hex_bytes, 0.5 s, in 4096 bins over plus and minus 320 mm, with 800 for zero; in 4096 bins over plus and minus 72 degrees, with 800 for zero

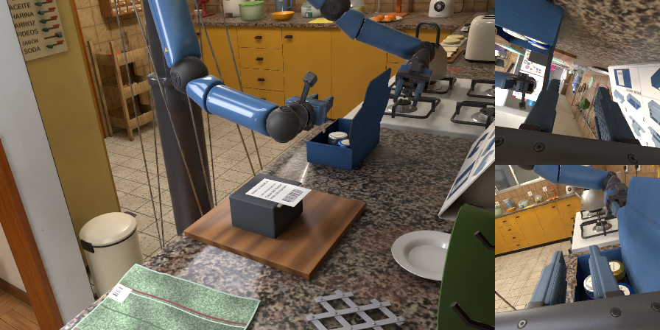R 164 360 1106, 51 7 86, 86 8 -51, 30. L 430 421 1258, -46 38 -80, 88 15 -44, 44. Base. Camera 542, -3 43 90, 100 8 0

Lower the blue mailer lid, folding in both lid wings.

923A5877E7A786E86EAD67FE8058038048027FC876800800800
